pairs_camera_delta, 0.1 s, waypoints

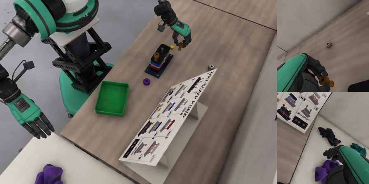R -354 102 855, -1 51 86, 74 58 -34, 96, tips 15 -12 123, 21 106 124, 4 106 125, -13 107 122, -28 104 102. L 220 -249 1228, 6 53 85, -95 -23 21, 16, tips 15 -31 124, 21 -63 125, 4 -62 126, -13 -57 122, -28 -59 109. Base. Camera 997, 1 -51 -86

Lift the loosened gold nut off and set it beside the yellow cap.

R: position x=+0 y=+0 z=+0 thumb thumb_x=+0 thumb_y=+0 thumb_z=+0 | L: position x=+1 y=+12 z=+21 rotation rx=+0.0 ry=+5.4 rz=+9.0 grip=-15 thumb thumb_x=+1 thumb_y=-17 thumb_z=-6 index index_x=-1 index_y=+12 index_z=-4 middle middle_x=+0 middle_y=+7 middle_z=-2 ring ring_x=+0 ring_y=+0 ring_z=+0 little little_x=+0 little_y=-1 little_z=+0 | base forward=+0 left=+0 turn_left=+0.0
